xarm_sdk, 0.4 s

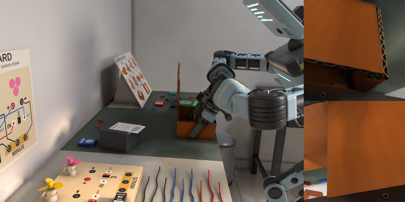R 552 -78 810, 66 0 -75, -1 100 0, 3. L 544 147 802, 51 1 -86, -1 100 0, 10. Base. Camera 575 1238 1232, 12 -96 -26, -99 -13 1
right.set_servo_cartesian([551.6, -77.6, 810.0, -179.9, 41.4, -179.6])
right.set_gripper_position(19)
left.set_servo_cartesian([543.9, 146.8, 801.7, 180.0, 30.8, -179.4])
left.set_gripper_position(76)
base.move(0.0, 0.0, 0.0)

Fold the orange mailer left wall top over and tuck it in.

right.set_servo_cartesian([551.6, -77.7, 810.0, -179.9, 41.4, -179.6])
right.set_gripper_position(243)
left.set_servo_cartesian([546.0, 146.7, 802.9, 179.9, 31.9, -179.5])
left.set_gripper_position(0)
base.move(0.1, 0.0, 0.0)
